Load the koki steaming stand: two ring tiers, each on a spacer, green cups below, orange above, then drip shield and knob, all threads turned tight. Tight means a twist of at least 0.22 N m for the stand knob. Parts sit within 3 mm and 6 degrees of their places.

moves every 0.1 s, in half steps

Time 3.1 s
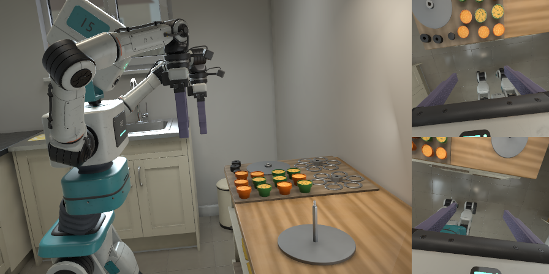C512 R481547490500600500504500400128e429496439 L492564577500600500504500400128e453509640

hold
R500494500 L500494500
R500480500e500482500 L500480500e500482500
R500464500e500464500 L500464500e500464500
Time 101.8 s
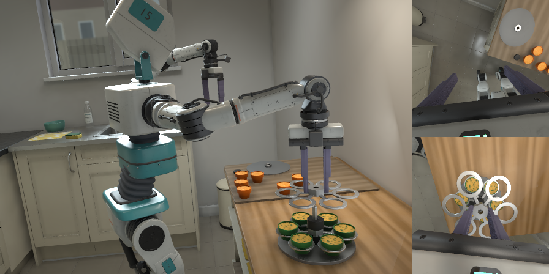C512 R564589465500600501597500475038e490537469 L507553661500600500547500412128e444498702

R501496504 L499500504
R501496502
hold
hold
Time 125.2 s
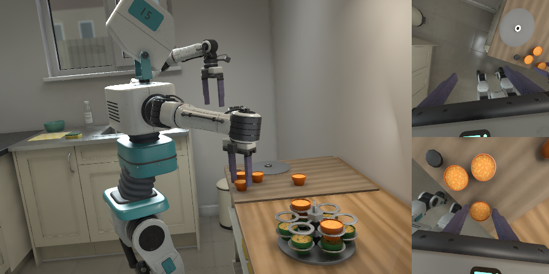C512 R525619569500600500566500425063e524548494 L506553662500600500547500412128e444498702

hold
hold
hold
R500498498500502500496
R506484485
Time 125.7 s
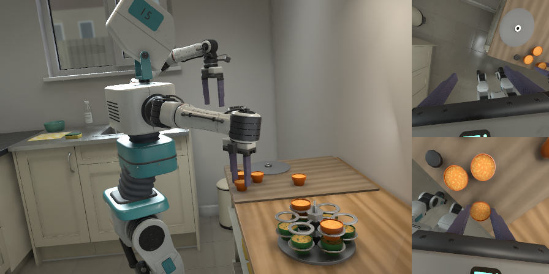C512 R525618568500600500566500425053e524548494 L506553662500600500547500412128e444498702

R514470468500500500500
R519464443
R525466420
R522470405
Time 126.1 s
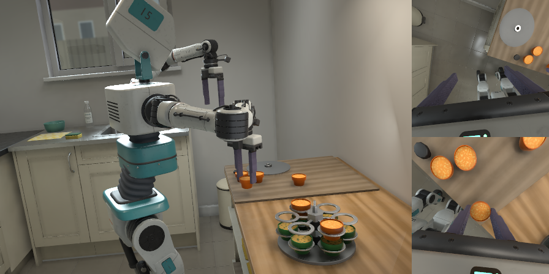C512 R529611554500600501566500425053e514543483 L506553662500600500547500412128e444498702

R517472399
R517472399
R519474400e414484453
R521474400
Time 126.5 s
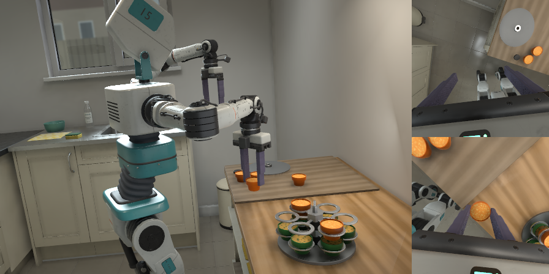C512 R533605532500600501566501425053e494537470 L506553662500600500547500412128e444498702

R523474403
R523474401
R523474401
R523476401
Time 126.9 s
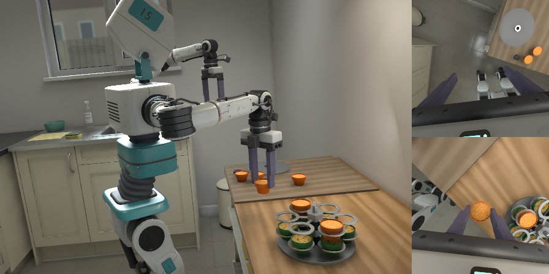C512 R538599511500600501566501425053e479535465 L506553662500600500547500412128e444498702

R523476401e464498494
R523476399e472504496
R523478399e482500498
R525484399e488498499
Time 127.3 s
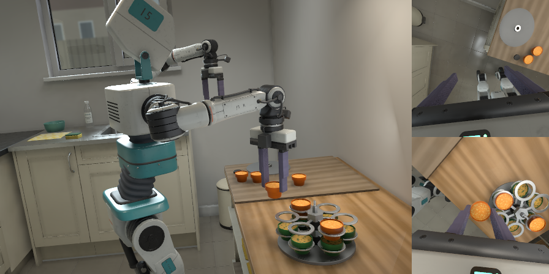C512 R542595491500600501566501425053e472535464 L506553662500600500547500412128e444498702

R523488399e496500499
R524494397
R525500399
R525508401
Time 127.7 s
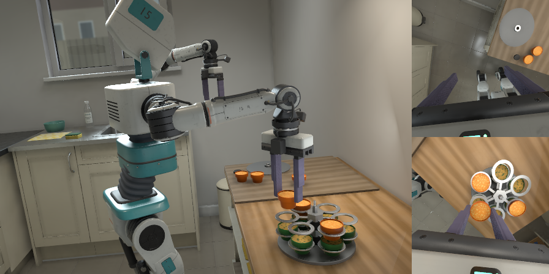C512 R547594466500600501566501425053e472535464 L506553662500600500547500412128e444498702

R523512409
R517520428
R513522452
R507514477
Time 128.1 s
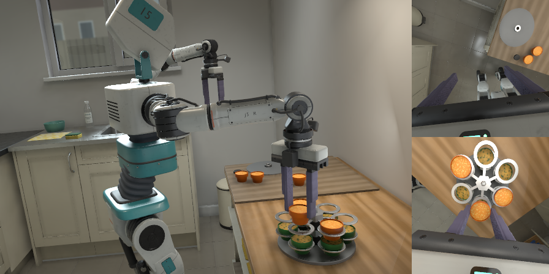C512 R550598452500600501566501425053e476535465 L506553662500600500547500412128e444498702

hold
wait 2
R500500500
hold
R500504500
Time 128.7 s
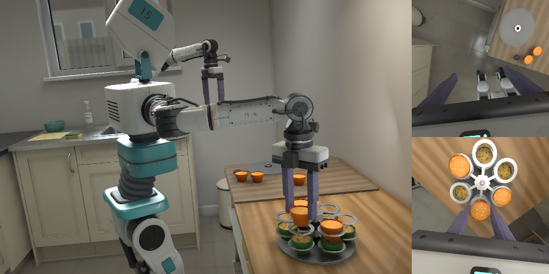C512 R551598452500600500566500425053e477535465 L506553662500600500547500412128e444498702

R500512502
R500522502
R500532500
R500534500
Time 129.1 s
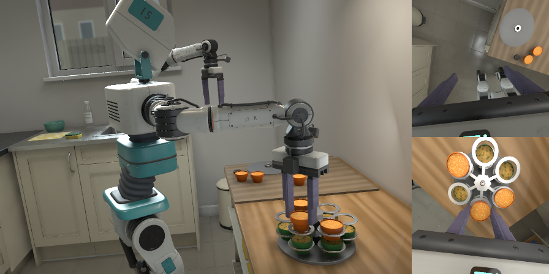C512 R550603452500600500566500425053e476535465 L506553662500600500547500412128e444498702

R502526500
R500516500500500500511
Re498510500
R500500500
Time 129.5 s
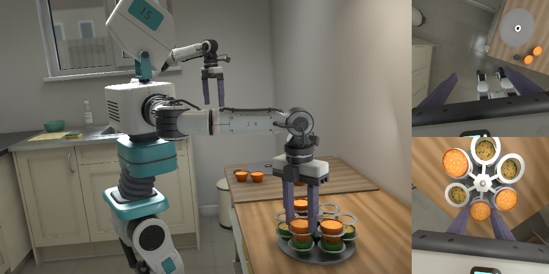C512 R550606452500600500566500425053e477536465 L506553662500600500547500412128e444498702

hold
hold
hold
R500488502
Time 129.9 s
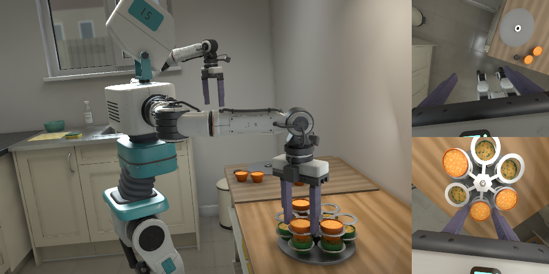C512 R550606452500600500566500425064e477536465 L506553662500600500547500412128e444498702

R501466504
R506448518
R510436543
R515440567
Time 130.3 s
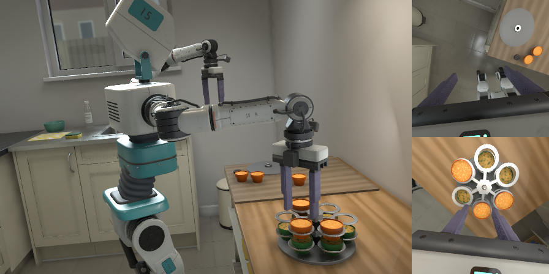C512 R551598455500600500566500425064e477535465 L506553662500600500547500412128e444498702

R519456585
R523478596500500500500
R524496600
R524508600
